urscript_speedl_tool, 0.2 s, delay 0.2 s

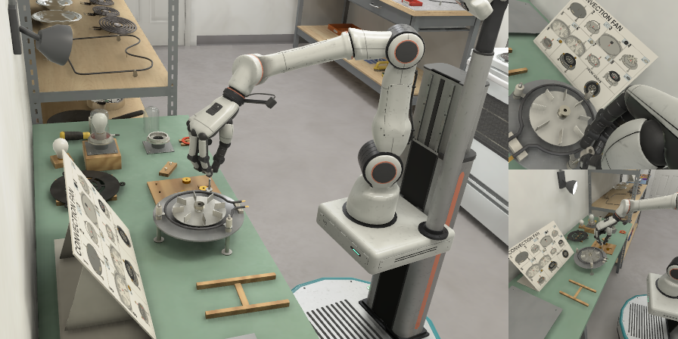R -60 764 1382, -1 100 -4, -78 -3 -63, 4, tips 21 53 177, 33 79 178, 9 78 178, -14 60 79, -31 60 72. Base. Camera 919, 4 48 88, 100 -8 0

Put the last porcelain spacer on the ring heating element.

speedl(in_tool([-0.003, -0.002, 0.014, 0.00, 0.00, 0.00]), a=5)
rq_move(255)
set_thumb([0.000, 0.000, 0.000])
set_index([0.000, 0.000, 0.000])
set_middle([0.000, 0.000, 0.000])
set_ring([0.000, 0.000, 0.000])
set_little([0.000, 0.000, 0.000])
set_base([0.000, 0.000, 0.00])
